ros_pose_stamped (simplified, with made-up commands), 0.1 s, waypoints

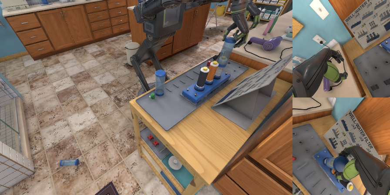R 556 -9 1057, -27 -14 -95, 90 31 -30, 53, tips 15 14 124, 24 82 125, 6 81 125, -10 42 56, -22 42 51. L 496 321 1048, 4 0 -100, -100 0 -4, 41, tips 15 -19 124, 23 -74 126, 6 -75 126, -10 -40 66, -22 -39 60. Base. Camera 862 -816 1379, -57 42 -70, 62 78 -3
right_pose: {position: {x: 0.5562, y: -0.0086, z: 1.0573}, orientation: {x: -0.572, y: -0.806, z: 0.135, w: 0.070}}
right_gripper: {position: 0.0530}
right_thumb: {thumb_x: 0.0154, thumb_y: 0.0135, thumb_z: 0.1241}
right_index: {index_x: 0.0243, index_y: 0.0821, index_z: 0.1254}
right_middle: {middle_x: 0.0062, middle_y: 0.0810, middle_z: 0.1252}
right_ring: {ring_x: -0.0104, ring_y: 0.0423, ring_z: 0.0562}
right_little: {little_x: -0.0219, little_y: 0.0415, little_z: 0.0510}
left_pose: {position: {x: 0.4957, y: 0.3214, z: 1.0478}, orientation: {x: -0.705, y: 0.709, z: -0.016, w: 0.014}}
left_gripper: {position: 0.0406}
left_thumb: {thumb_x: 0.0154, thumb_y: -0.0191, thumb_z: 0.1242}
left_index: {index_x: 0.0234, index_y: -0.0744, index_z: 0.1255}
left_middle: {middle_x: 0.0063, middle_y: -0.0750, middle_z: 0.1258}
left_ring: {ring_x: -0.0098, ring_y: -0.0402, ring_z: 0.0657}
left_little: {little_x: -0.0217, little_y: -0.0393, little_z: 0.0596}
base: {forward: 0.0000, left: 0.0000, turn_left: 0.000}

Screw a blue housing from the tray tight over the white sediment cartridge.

right_pose: {position: {x: 0.5562, y: -0.0086, z: 0.9973}, orientation: {x: -0.573, y: -0.806, z: 0.131, w: 0.070}}
right_gripper: {position: 0.0393}
right_thumb: {thumb_x: 0.0165, thumb_y: 0.0330, thumb_z: 0.1211}
right_index: {index_x: 0.0228, index_y: 0.0693, index_z: 0.1235}
right_middle: {middle_x: 0.0061, middle_y: 0.0692, middle_z: 0.1224}
right_ring: {ring_x: -0.0101, ring_y: 0.0421, ring_z: 0.0564}
right_little: {little_x: -0.0212, little_y: 0.0407, little_z: 0.0516}
left_pose: {position: {x: 0.4957, y: 0.3208, z: 1.0475}, orientation: {x: -0.705, y: 0.709, z: -0.016, w: 0.014}}
left_thumb: {thumb_x: 0.0153, thumb_y: -0.0185, thumb_z: 0.1243}
left_index: {index_x: 0.0236, index_y: -0.0752, index_z: 0.1256}
left_middle: {middle_x: 0.0063, middle_y: -0.0753, middle_z: 0.1258}
left_ring: {ring_x: -0.0098, ring_y: -0.0402, ring_z: 0.0658}
left_little: {little_x: -0.0213, little_y: -0.0392, little_z: 0.0589}
base: {forward: 0.0001, left: 0.0000, turn_left: 0.000}
